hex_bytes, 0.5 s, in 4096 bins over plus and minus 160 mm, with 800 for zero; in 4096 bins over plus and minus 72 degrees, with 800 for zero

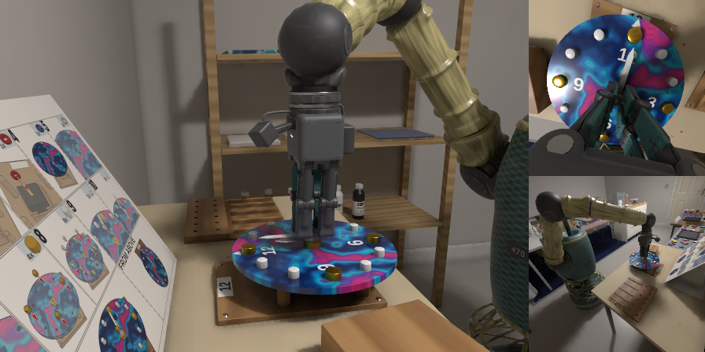R 61 192 495, 0 100 1, -13 -1 99, 11. Camera 284, -1 25 97, 100 2 0

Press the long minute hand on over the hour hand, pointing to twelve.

8047F97F9800800800FCF
